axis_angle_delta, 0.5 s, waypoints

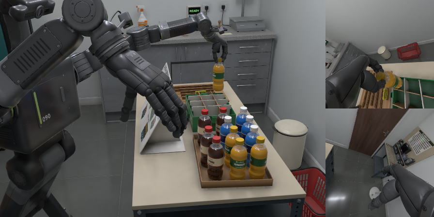R 553 -248 459, 0 0 -100, 100 0 0, 96, tips 15 -12 123, 21 106 124, 4 106 125, -13 107 122, -28 104 102. L 445 779 274, 0 0 -100, -51 -86 0, 20, tips 15 -28 124, 24 -63 126, 7 -65 125, -10 -43 56, -22 -42 51. Base. Camera 782 -719 731, -36 83 -43, 92 38 -4

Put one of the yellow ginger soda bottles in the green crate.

right position: 0.0 0.0 0.0; rotation: -0.57 0.81 0.09 0.1
left position: -0.1 -0.3 -1.2; gripper: 0.5; thumb: 0.1 -1.3 -0.4; index: 0.0 0.8 -0.2; middle: 0.0 0.7 -0.3; ring: 0.0 0.1 0.0; little: 0.0 0.0 0.0
base: 0.0 0.0 0.0
